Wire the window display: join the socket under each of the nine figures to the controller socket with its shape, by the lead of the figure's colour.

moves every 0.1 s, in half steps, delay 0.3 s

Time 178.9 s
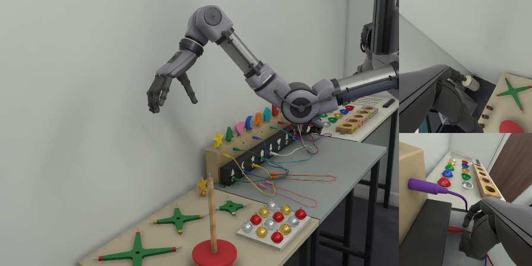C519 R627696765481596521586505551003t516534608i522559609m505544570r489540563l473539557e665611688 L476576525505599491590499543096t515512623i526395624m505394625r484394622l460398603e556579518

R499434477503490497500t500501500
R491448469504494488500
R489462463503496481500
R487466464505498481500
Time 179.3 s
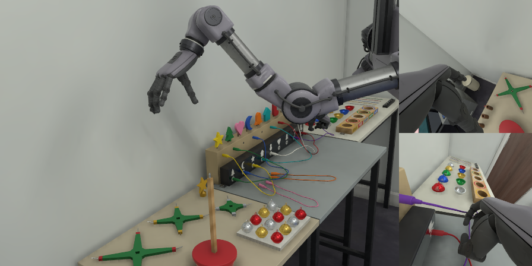C519 R632686760480595523583504556008t515531609i522562609m505544574r489540566l473538559e677593697 L476576525505599491590499543096t515512623i526395624m505394625r484394622l460398603e556579518

R483468455508494482500
R477478429511490489500
R476492406508484499500
R476504395506482508500
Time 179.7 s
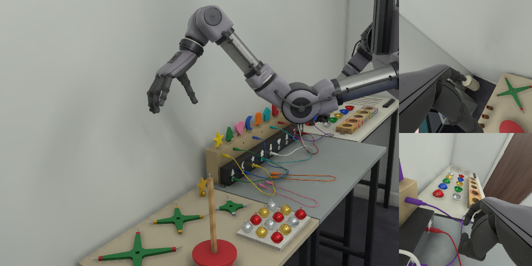C519 R631677753489596526581494559007t515532609i522562609m505544574r489540566l473538559e673580703 L476576525505599491590499543096t515512623i526395624m505394625r484394622l460398603e556579518

R479514407500484515500
R484528431493490520500
R490534456491492521500
R494532476494494516500
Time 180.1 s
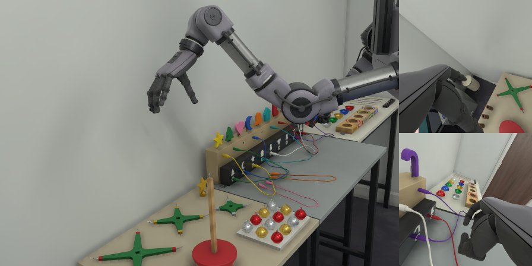C519 R626674737489595530574488566007t515532609i522562609m505544574r489540566l473538559e680587698 L476576525505599491590499543096t515512623i526395624m505394625r484394622l460398603e556579518

R499524487497498508500
R498512494
hold
hold
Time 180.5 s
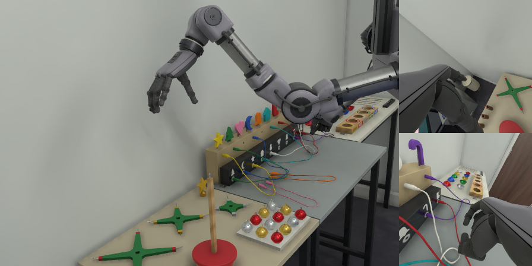C519 R623680726475594525571500570007t515532609i522562609m505544574r489540566l473538559e687595690 L476576525505599491590499543096t515512623i526395624m505394625r484394622l460398603e556579518

hold
B502503500
B507511500
B515523499
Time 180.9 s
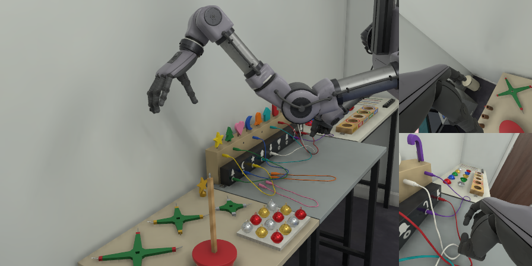C519 R623682725474593525571501570007t515532609i522562609m505544574r489540566l473538559e688598688 L476576525505599491590499543096t515512623i526395624m505394625r484394622l460398603e556579518

B523536499
B529545499
B533550499
B534551499
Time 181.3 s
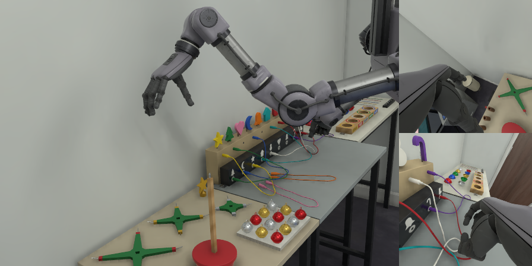C519 R619681720474593525571501570007t515532609i522562609m505544574r489540566l473538559e685598685 L472577520505599491590499543096t515512623i526395624m505394625r484394622l460398603e553579515

B531548499
B526541499
B519530499
B511517500
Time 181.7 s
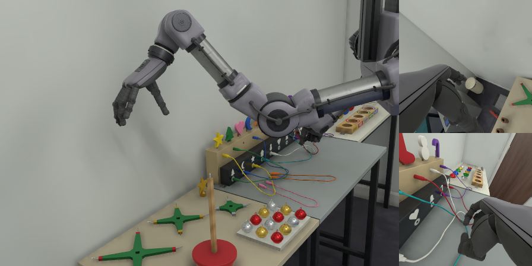C519 R603682700474593525571501570007t515532609i522562609m505544574r489540566l473538559e671598666 L456576501505599491590500543096t515512623i526395624m505394625r484394622l460398603e538579496

R505496507500498500500
hold
hold
hold
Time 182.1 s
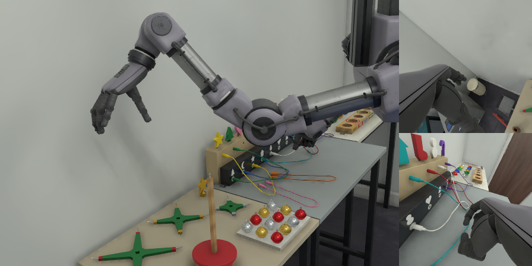C519 R595682689474593525571501570007t515532609i522562609m505544574r489540566l473538559e661598653 L447576490505599491590500543096t515512623i526395624m505394625r484394622l460398603e528579484

hold
hold
hold
R490496487501498502500
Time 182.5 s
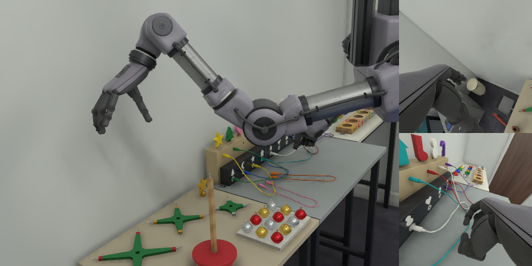C519 R596681690474593524571501571007t515532609i522562609m505544574r489540566l473538559e661597654 L448576491505599491590499543096t515512623i526395624m505394625r484394622l460398603e528579484

R478494472501494502500
R463494453503490503500
R451498440504488505500
R441504425504488505500
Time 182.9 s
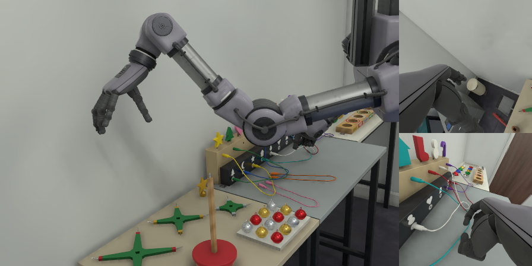C519 R595681689473593524570502571007t515532609i522562609m505544574r489540566l473538559e661597654 L448576491505599491590499543096t515512623i526395624m505394625r484394622l460398603e528579484

R434510419504486505500
R438526424502486506500
R452542442502488506500
R470552465504488505500
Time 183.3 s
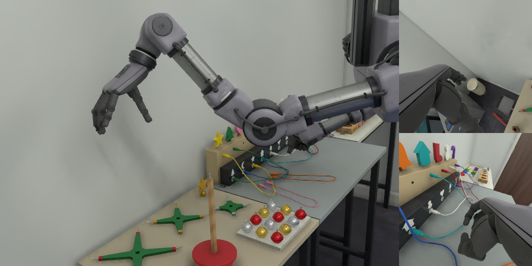C519 R584681676469592524564501577007t515532609i522562609m505544574r489540566l473538559e662614639 L448576491505599491590499543096t515512623i526395624m505394625r484394622l460398603e528579484

R485552480504488505500
R494544490502490504500
R498530494502494504500
R498518496501496502500
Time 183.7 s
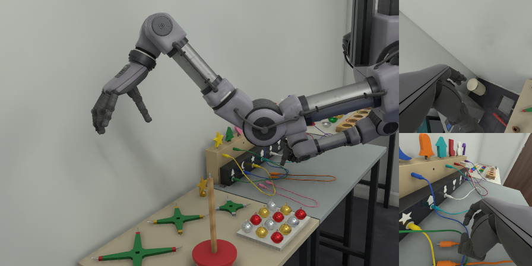C519 R575689665464590523557501582007t515532609i522562609m505544574r489540566l473538559e656629617 L448576491505599491590500543096t515512623i526395624m505394625r484394622l460398603e528579484

R499510498501498502500
hold
hold
hold
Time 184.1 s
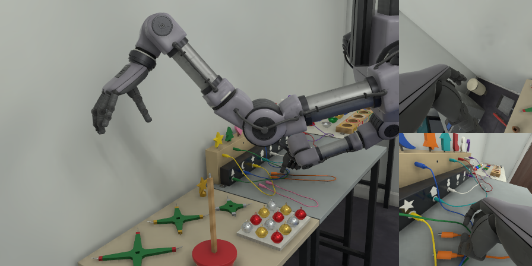C519 R575695664462590522553502585007t515532609i522562609m505544574r489540566l473538559e656631612 L448576491505599491590499543096t515512623i526395624m505394625r484394622l460398603e528579484

R504490500
R507482497
R502482490
R490490482
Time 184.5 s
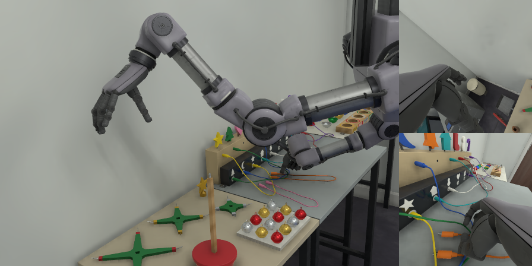C519 R575695664461589522553502585007t515532609i522562609m505544574r489540566l473538559e656631612 L448576491505599491590499543096t515512623i526395624m505394625r484394622l460398603e528579484

R475518487
R468542496500502500500
R474542504
R488524507
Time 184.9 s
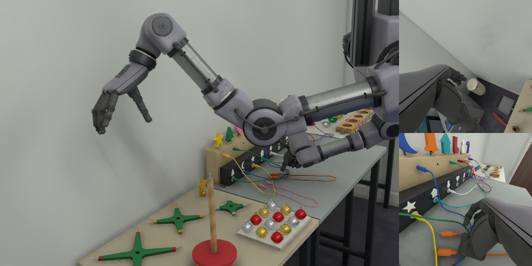C519 R574692661461589522553502585007t515532609i522562609m505544574r489540566l473538559e657631611 L448576491505599491590499543096t515512623i526395624m505394625r484394622l460398603e528579484

R496512512
R498508516500502500500
R499510513t500499500
R499510509
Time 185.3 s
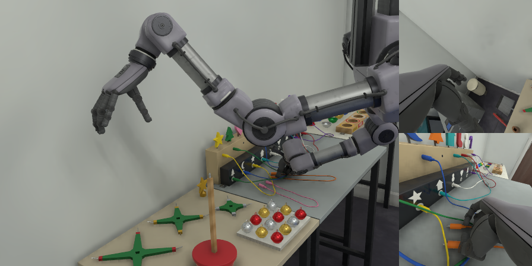C519 R570699662461589523554502584006t516532608i522562609m505544574r489540566l473538559e650635608 L448576491505599491590500543096t515512623i526395624m505394625r484394622l460398603e528579484

R502508506t500498501
R502506506
R502506504i500500501
hold
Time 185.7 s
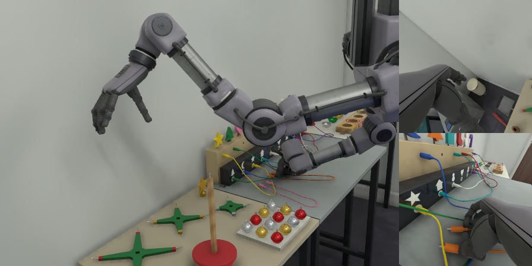C519 R569701665461589523554502584006t516532608i522562609m505544574r489540566l473538559e649635610 L448576491505599491590499543096t515512623i526395624m505394625r484394622l460398603e528579484

hold
R501506502t500504500i500497500
R502506504t499505500i499495500
R502508504i499495500
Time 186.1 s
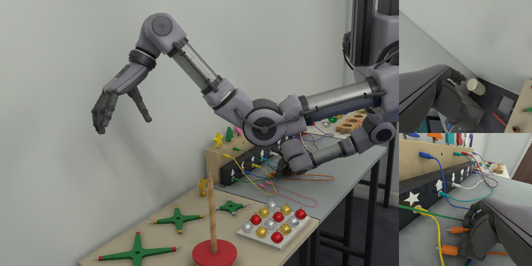C519 R570701665461589523554502584007t516531608i522561610m505544574r489540566l473538559e649634611 L448576491505599491590499543096t515512623i526395624m505394625r484394622l460398603e528579484

R501508502t499503500i499495500
Ri499495500
Rt500498500i500499499
Rt500502499i500496497m500500499r500500499l500500499
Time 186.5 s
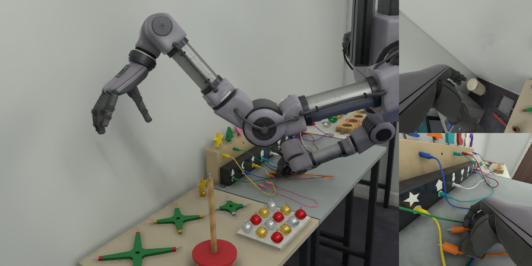C519 R569701666461589523554502584000t516535608i522556610m505544574r489540566l473538559e649634611 L448576491505599491590499543096t515512623i526395624m505394625r484394622l460398603e528579484

R502508499t500505498i499494496m500500497r500500497l500500497
Rt500507499i499493497
Rm500500497r500500497
Rt500507498i499492496m500500497r500500497l500500498
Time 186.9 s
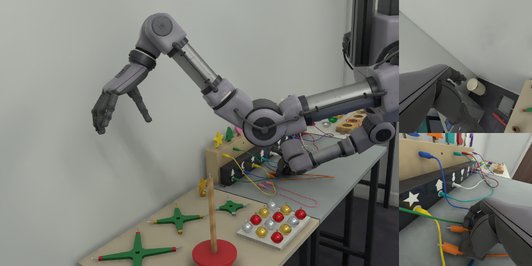C519 R569701666461589523554502584000t516534607i522555609m505544574r489540565l473538559e649634611 L448576491505599491590499543096t515512623i526395624m505394625r484394622l460398603e528579484

R502504499t501511496i499489493m500500497l500500498
R502500499t501511496i499490493m500500497r500500497l500500498
R503490501m500500497l500501498
R502480499i499490493m500500497r500501497l500501498
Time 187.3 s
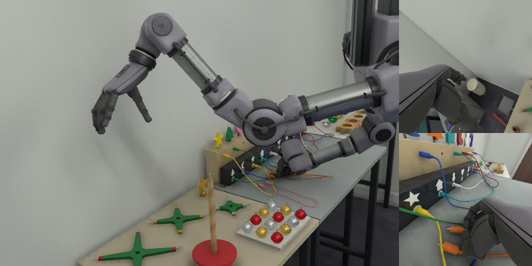C519 R569701666461589523554502584000t516536607i521552609m505544569r489540561l473538556e649634611 L448576491505599491590499543096t515512623i526395624m505394625r484394622l460398603e528579484

R500478500t502507497i499492495m500500497l500501498
R500482500t502503499i499495498m500500497r500501498l500501498
R500490500r500501498l500501498
Rm500501498
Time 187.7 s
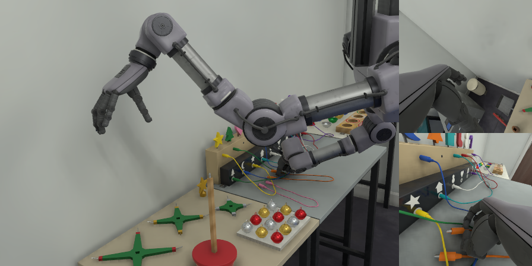C519 R570699666462589523554502584000t514538607i521552609m505544566r488540558l473539553e649634612 L448576491505599491590499543096t515512623i526395624m505394625r484394622l460398603e528579484

Rt502505499r500501499
hold
R501498502
R502488504499504498500
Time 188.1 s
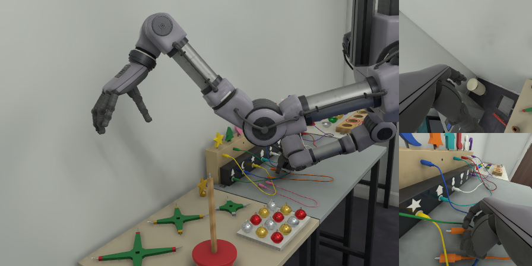C519 R570697666462589523554502584000t514537608i521552610m505545563r488542556l472540551e650634612 L448576491505599491590499543096t515512623i526395624m505394625r484394622l460398603e528579484

R500472506497510497500
R496452512495516498500
R498434520493520494500
R500422532492522492500t502506497i499493496r500501500
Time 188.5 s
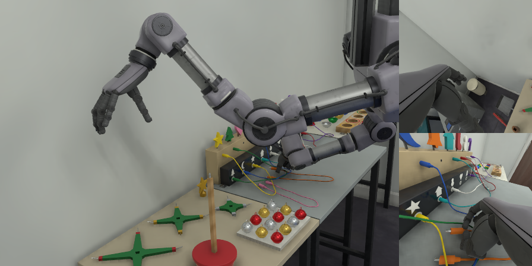C519 R570695666463590523556502583000t514538608i521552610m505545562r488542556l472540551e650633613 L448576491505599491590499543096t515512623i526395624m505394625r484394622l460398603e528579484

R503416544492522492500t502508496i499492495
R509428563493522494500t502509496i499491494
R514448581493522494500t503510495i499490493
R518470594492524492500t503511495i499489493
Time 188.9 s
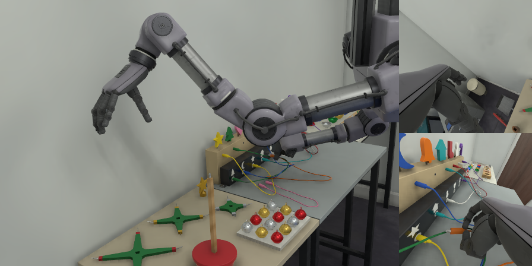C519 R570681671469592524567503574000t514538608i521552610m505545562r488543556l472540551e648631622 L448576491505599491590499543096t515512623i526395624m505394625r484394622l460398603e528579484

R520484600491524493500t503509496i499491495m500500501
R517492597491524493500t502505498i499494497m500500502r500499501l500500501
R514496590492522492500t502504498i499495497m500499503r500499503l500499502
R500498572493522494500m500499504r500499504l500499503
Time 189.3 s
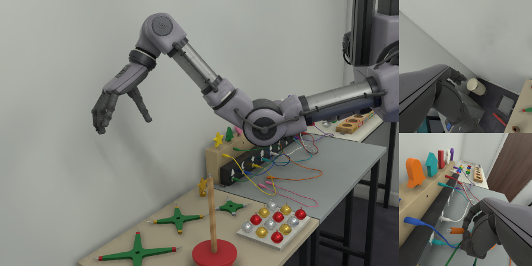C519 R573672688477594523579504562000t514538608i521551610m505545562r488543556l472540551e645618644 L448576491505599491590499543096t515512623i526395624m505394625r484394622l460398603e528579484

R486500556493520494500m500499504r500499503l500499503
R479502539494518496500t502505498r500499502
R481504521496512495500
R487504510498508496500m500500501r500500501l500500501
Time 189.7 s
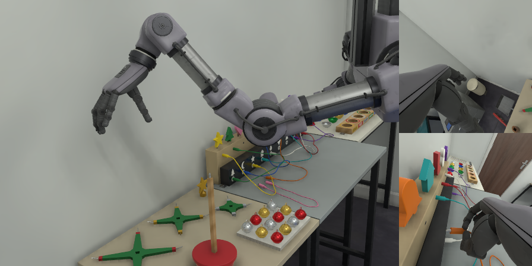C519 R575672705485597521588503548000t514537608i521551610m505544566r488542559l473539553e637609656 L448576491505599491590500543096t515512623i526395624m505394625r484394622l460398603e528579484

R491502504499504498500
R496500502500502500500m500500499r500500499l500500499
Rm500500498
hold
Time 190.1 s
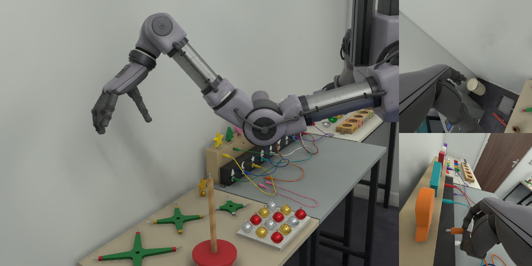C519 R572672709489598519591502540000t514537608i521551610m505544568r488541561l473539555e626614653 L448576491505599491590500543096t515512623i526395624m505394625r484394622l460398603e528579484

Rr500501499
hold
R497502503
R495504504500502500500
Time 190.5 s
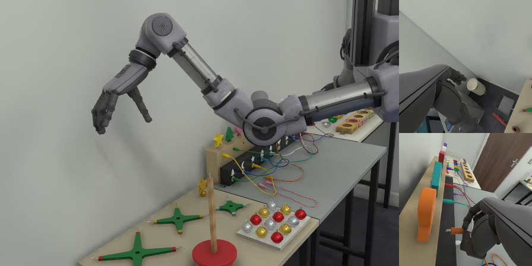C519 R571672709489598519592503540000t514537608i521551610m505544567r488541559l473539554e625614652 L448576491505599491590499543096t515512623i526395624m505394625r484394622l460398603e528579484

R493506505
R493506505500502500500
R494504507
R490500508
R490500508
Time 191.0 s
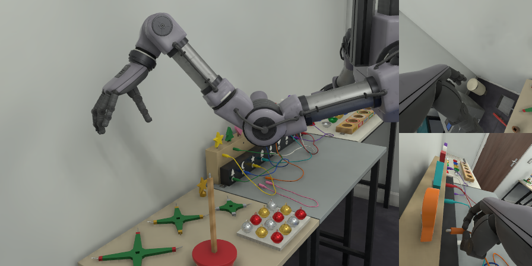C519 R570673710489598519592503539000t514537608i521551610m505544567r488542559l473539554e624615652 L448576491505599491590500543096t515512623i526395624m505394625r484394622l460398603e528579484

R492500508
R495496504
R495490504m500501499r500500499l500501499
R486488508
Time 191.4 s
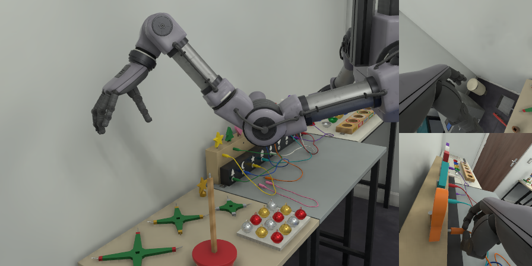C519 R569673712489598519592502539000t514537608i521551610m505544567r488542559l473539554e620616651 L448576491505599491590500543096t515512623i526395624m505394625r484394622l460398603e528579484

R478490514t503506497i500494496
R472490516t503506497
R470490517t504507497i500491495
R471488519i499490494
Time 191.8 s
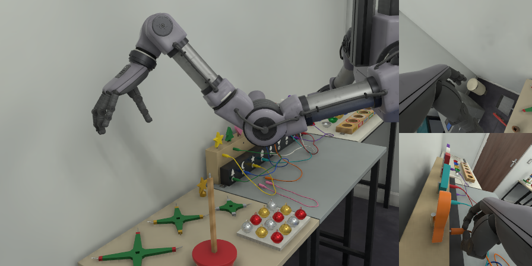C519 R568672712490598519592502539000t513538608i521552610m505545566r488542558l472539553e619616651 L448576491505599491590499543096t515512623i526395624m505394625r484394622l460398603e528579484

R474492515t504507497
R476490514i499488493
Rt505508496
R490494506i499487492m500500499
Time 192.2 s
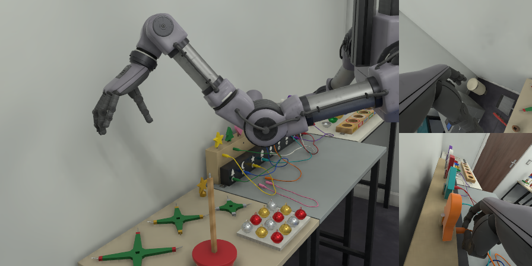C519 R566672714491598518592502538000t512540608i521554611m505545566r488542558l472540553e614617650 L449577491505599491590499543096t515512623i526395624m505394625r484394622l460398603e528579484

R504498498
R507500497t506509495i499485491m500500498r500500499l500500499
hold
hold
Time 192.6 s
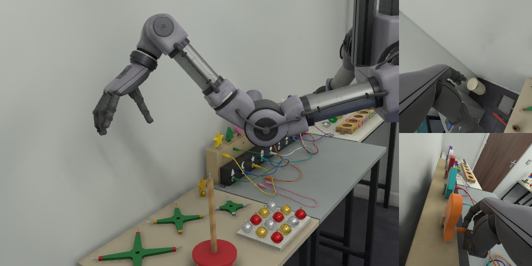C519 R566672714490598519592502538000t511540608i521554611m505545566r488542558l472540553e614617650 L449577490505599491590499543096t515512623i526395624m505394625r484394622l460398603e528579484

Rt505511494m500500499r500501499l500501499
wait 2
R502500499t504511494r500500499l500500499
Rt503507497i499490494m500500499
Rt503506497i499492495
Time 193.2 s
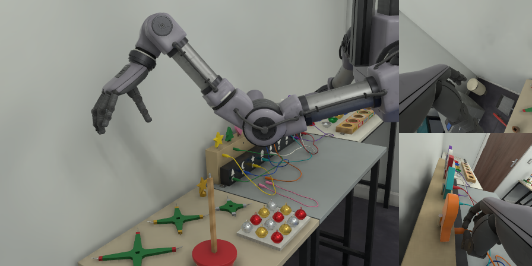C519 R567672713489598519592502539000t513539608i521552611m505545563r488543556l472540551e617616651 L448576491505599491590499543096t515512623i526395624m505394625r484394622l460398603e528579484

hold
Rt503506497
hold
R504500498t503505497i499493495m500500501l500500501
R506500498t503501499i500499497m500499504r500499503l500499503
R510500494t503496499i501506498m500499509r500497507l500499504
R518498486t502494500i501510499m500500508r500498506l501497506
R522494480i501510501m500500506r500499506l501498506
R524488475503498501500m500500504r500500505
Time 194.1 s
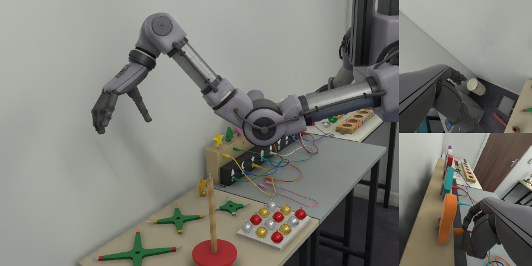C519 R567672713489598519592502539000t514537609i521552610m505544565r488542557l472540552e618616651 L448576491505599491590499543096t515512623i526395624m505394625r484394622l460398603e528579484

R522486469503494503500i500501500
R518488464506492504500m500500502
R512492460506492504500
R502496458506490504500
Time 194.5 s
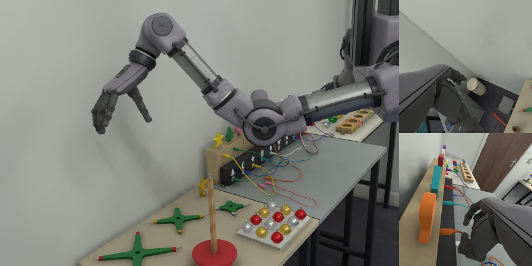C519 R572670709489597520592502540007t516531609i522562610m505544573r489540565l473537559e626614653 L448576491505599491590499543096t515512623i526395624m505394625r484394622l460398603e528579484

R498500460506490504500
R499502461506490504500
R499502461506490504500
R496502458509490505500
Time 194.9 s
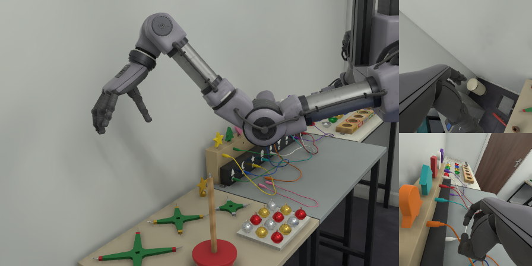C519 R573669701484596524589503546007t515531609i522561609m505544574r489540566l473537559e635610655 L448576491505599491590499543096t515512623i526395624m505394625r484394622l460398603e528579484

R493504451509492505500
R490504439508490503500
R490506428506490504500
R486506415506490504500
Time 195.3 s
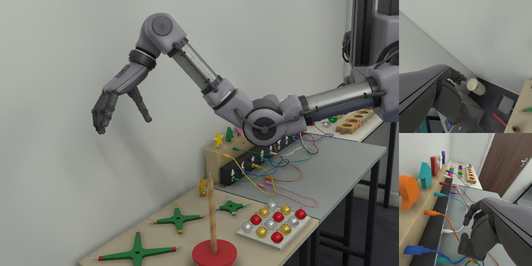C519 R573669693480594528585503552007t515531609i522561609m505544574r489540566l473537559e640613651 L448576491505599491590499543096t515512623i526395624m505394625r484394622l460398603e528579484

R484508405506492504500
R483510397506494504500
R484520400505494502500
R485540407
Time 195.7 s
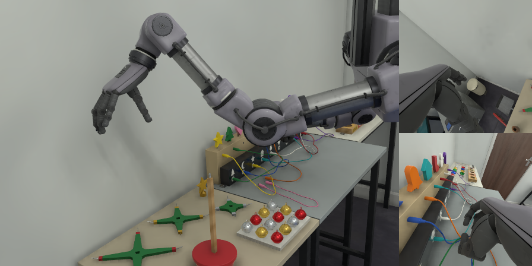C519 R570670677475592531581503558007t515531609i522561609m505544574r489540566l473537559e642625637 L448576491505599491590499543096t515512623i526395624m505394625r484394622l460398603e528579484

R487562421503496501500
R491576447
R496576474503498501500
R497566488
